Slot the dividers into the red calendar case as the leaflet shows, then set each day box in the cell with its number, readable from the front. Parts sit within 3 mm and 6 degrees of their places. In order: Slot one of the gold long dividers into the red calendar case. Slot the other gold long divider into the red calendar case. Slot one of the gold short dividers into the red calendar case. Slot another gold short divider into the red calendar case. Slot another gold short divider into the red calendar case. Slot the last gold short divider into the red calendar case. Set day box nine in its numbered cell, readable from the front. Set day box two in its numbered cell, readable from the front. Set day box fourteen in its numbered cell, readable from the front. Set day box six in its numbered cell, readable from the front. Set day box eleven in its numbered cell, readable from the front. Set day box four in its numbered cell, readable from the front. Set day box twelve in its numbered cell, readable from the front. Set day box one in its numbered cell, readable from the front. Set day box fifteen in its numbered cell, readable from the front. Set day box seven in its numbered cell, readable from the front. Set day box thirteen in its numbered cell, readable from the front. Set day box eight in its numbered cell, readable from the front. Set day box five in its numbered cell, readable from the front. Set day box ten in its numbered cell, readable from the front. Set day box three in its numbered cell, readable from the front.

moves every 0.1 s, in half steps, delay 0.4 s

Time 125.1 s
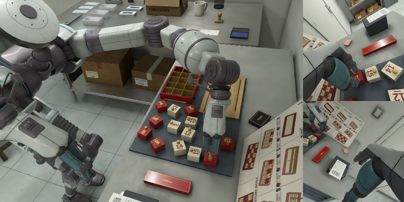C541 R432622337500600500593500463119t521486652i530630654m506630655e319629312 L532671385499600502519498598014t521459653i533425655m509425654e494623512

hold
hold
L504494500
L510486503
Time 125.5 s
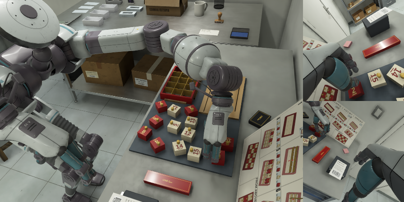C541 R433621337500600500593500463119t521486652i530630654m506630655e319629312 L532672380500600501521499598014t521459653i533425655m509425654e493625505

L524488505500496500500
L537498507500494500500
L535510506e499502488
L523514502
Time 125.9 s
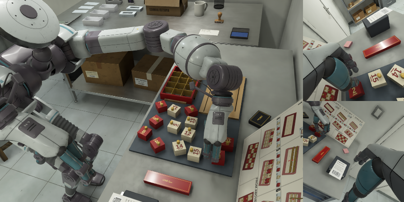C541 R433621337500600500593500463119t521486652i530630654m506630655e318629312 L533672380500600501521499598014t521459653i533425655m509425654e493625505

hold
hold
hold
hold
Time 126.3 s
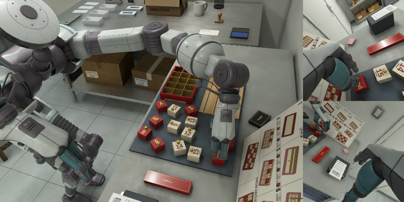C541 R433622337500600500593500463119t521486652i530630654m506630655e319629311 L539672382500600501519499598014t521459653i533425655m509425654e492625503

L502508501
L502516501
L500522500
L500524500
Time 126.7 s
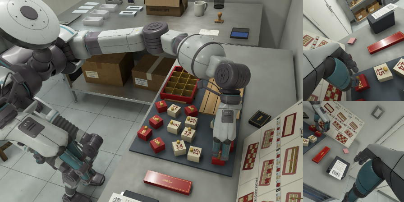C541 R432621337500600500593500463119t521486652i530630654m506630655e319630311 L540672382500600501518499598014t521459653i533425655m509425654e492625502

L500520500
L500514500
hold
L500502500
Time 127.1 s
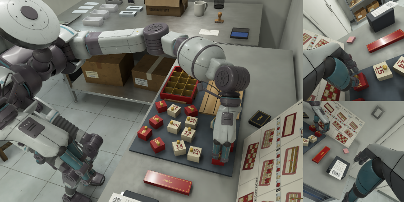C541 R433621337500600500593500463119t521486652i530630654m506630655e319630311 L540676382500600501519499598014t521459653i533425655m509425654e493628503

Lt500497500i500503500m500501501
Lt500494500i500506500m500504501
Li500506499
Lt500494500i500507500m500506500
Lt500494500i500506500m500506500
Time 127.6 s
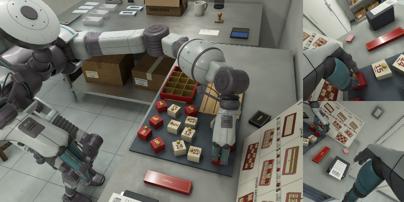C541 R433621337500600500593500463119t521486652i530630654m506630655e319630311 L540678382500600501518499598014t521459653i533425655m509425654e493629503

Lt500494499i500500499m500506499
Lt501496499i500502499m500501499
Lt501493497i499504498m500502498
Lt501491496i499506498m500503497
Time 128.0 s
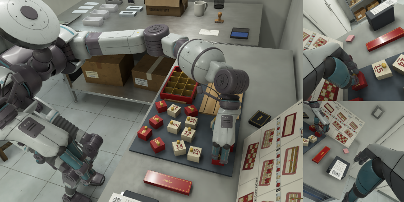C541 R433621337500600500593500463119t521486652i530630654m506630655e319630311 L540678382500600501518499598004t521455654i534431655m509429655e493628503

Lt501491497
Lm500504498
hold
hold
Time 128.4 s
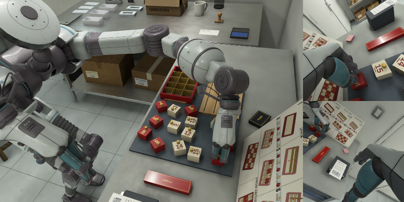C541 R433621337500600500593500463119t521486652i530630654m506630655e319630311 L540678382500600501518499598000t521453654i534433655m509431655e493628503

L500494500
L500482500
L500458500e497476496
L500438504500498500500e496462500
L498436523500492500500e500458527
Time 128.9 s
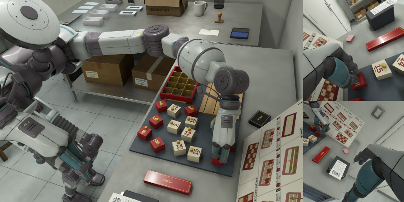C541 R433621337500600500593500463119t521486652i530630654m506630655e319630311 L540678382500600501518499598000t521452653i534434654m509432654e493629503

L497450547500484500500
L499472580500474500500
L498490606499464502500e507468637
L496498623499460502500e497468654
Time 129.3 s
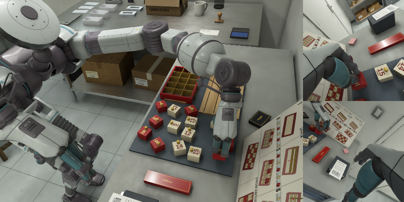C541 R433621337500600500593500463119t521486652i530630654m506630655e319630311 L540668382500600501517499598000t521452653i534434654m509432654e492624503

L496498627499458502500e486464649
L494500628499456502500e477464640
L495498626500456500500e470468632
L496500627500456500500e464476625
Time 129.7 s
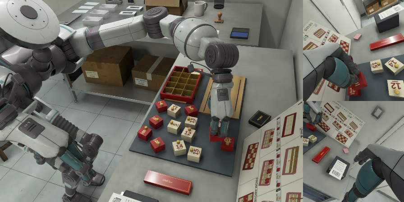C541 R433622337500600500593500463119t521486652i530630654m506630655e319630311 L540663404500600501492499600000t521452653i534434654m509432654e493615531

L496500627499456502500e458478620
L496500629501456503500e452478612
L496498627502458501500e455504607
L495500626502458501500e457526603
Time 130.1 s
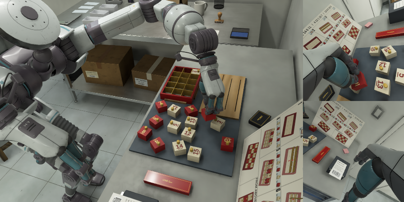C541 R432621337500600501593500463119t521486652i530630654m506630655e319630311 L539663427500600501465500594000t521452653i534434654m509432654e489610554

L496502627502456501500e457540599
L498498628502456501500e453540593
L498500628504456502500e448528586
L497502625504456502500e449532578
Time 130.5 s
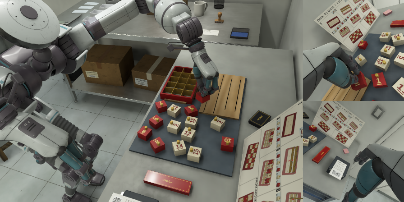C541 R432622337500600501593500463119t521486652i530630654m506630655e319630311 L538663454500600500437500578000t521452653i534434654m509432654e480607578

L497500621502458501500e450540571
L498510606502462501500
L498522583504470502500
L501520549504482502500
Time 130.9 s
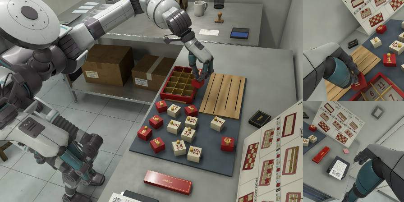C541 R433622337500600500593500463119t521486652i530630654m506630655e319630311 L537663481500600499416500554000t521452653i534434654m509432654e470615599

L502518523
L502510505
hold
hold
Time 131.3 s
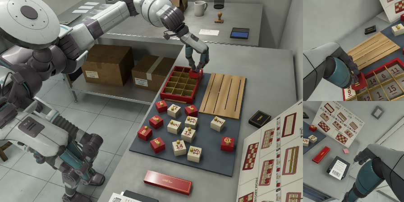C541 R433621338500600500593500463119t521486652i530630654m506630655e319630311 L536666501499600499405500531000t521452653i534434654m509432654e460622612

hold
L500502500
L500504500499496502500
L499508502
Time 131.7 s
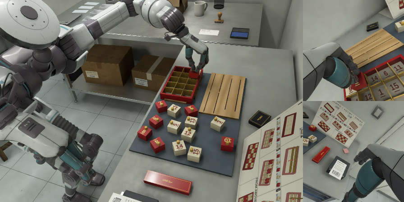C541 R433621337500600500593500463119t521486652i530630654m506630655e319630311 L537668503499600500405499530000t521452653i534434654m509432654e459623613

L500508500499498502500
L500510500
L500510500
L500512500
L500510500
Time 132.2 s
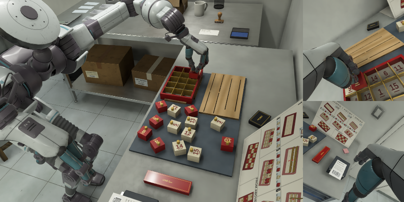C541 R433621337500600500593500463119t521486652i530630654m506630655e319630311 L537669503498600500404498528000t521452653i534434654m509432654e459624613

L500510500
L500510500
L500510500
L500510500
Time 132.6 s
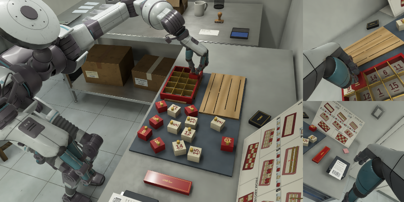C541 R433621337500600500593500463119t521486652i530630654m506630655e319630311 L537671503498600499404498528000t521452653i534434654m509432654e459625613

L500510500
L500510500
L500510500
L500512500
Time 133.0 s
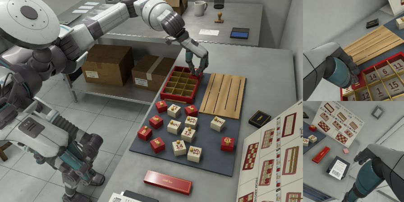C541 R433621337500600500593500463119t521486652i530630654m506630655e319630311 L537673503498600499404498528000t521452653i534434654m509432654e459625614

L500512500e496494503
L500510500e499498502
L500506500e500502500
Le500500500
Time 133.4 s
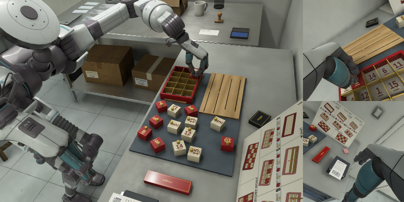C541 R433621337500600500593500463119t521486652i530630654m506630655e319630311 L537675503498600499404498528000t521452653i534434654m509432654e459626614

hold
hold
hold
hold
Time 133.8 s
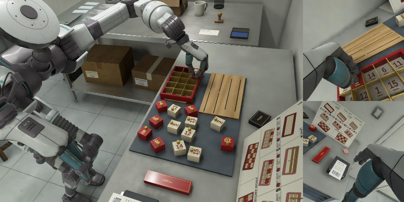C541 R432622337500600500593500463119t521486652i530630654m506630655e319629311 L537677503498600499404498528000t521452653i534434654m509432654e459626614

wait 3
Li499504499
Lt501496499i499500500m500500499
Lt500503500i500494500m500496500
Lt500507500i500490501m500493501
Lt500508500i500492500
Li500493500m500495500
Lt500502500
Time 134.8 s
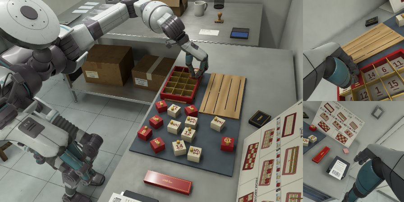C541 R432621337500600500593500463119t521486652i530630654m506630655e319630311 L537677503498600499404498528000t521452653i534433655m509431654e459626614

Li500497500m500497500
L500498500m500499500
L500492500t500498499
L499480497t501494499i500501500m500502500
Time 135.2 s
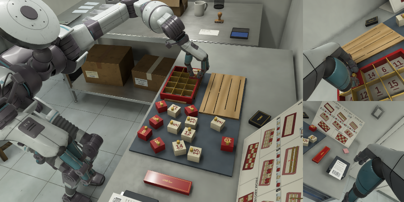C541 R433621337500600500593500463119t521486652i530630654m506630655e319630311 L537677503498600499404498528015t521460653i534424654m509425654e459626614

L496468489500498500500t501491498i499504499m500504499
L492462474500494500500t500502500i500501500m500501500
L485474448500486500500t499505501i500501500
L477488422500480500500m500499501e547472443
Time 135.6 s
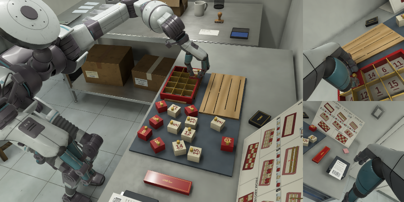C541 R433621337500600500593500463119t521486652i530630654m506630655e319630311 L537676503498600499404498528015t521459653i534422654m509423654e459626614

L473498400500476500500t500502501e561464419
L469500390503474499500e568458400
L464500385503472499500e568460391
L464500385501470498500e565464378
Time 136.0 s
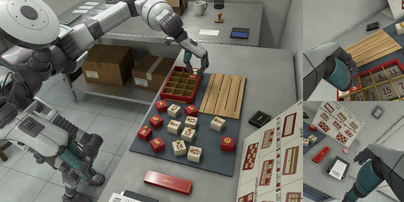C541 R432621337500600500593500463119t521486652i530630654m506630655e319630311 L534670493498600498402498519014t521459653i533424654m509425654e465621607

L466500386500470500500e560468371
L467500384502472501500e553466368
L467500384502472501500e545470360
L465498383501472498500e537476354
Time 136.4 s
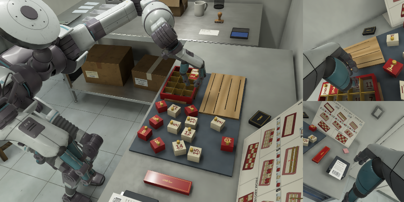C541 R433621337500600500593500463119t521486652i530630654m506630655e319630311 L528670472499600499400499502014t521459653i533425654m509425655e475615591

L467500384501472498500e528482358
L466500386500472500500e519486354
L466500386502472501500e510488354
L466500386503472499500e499482351
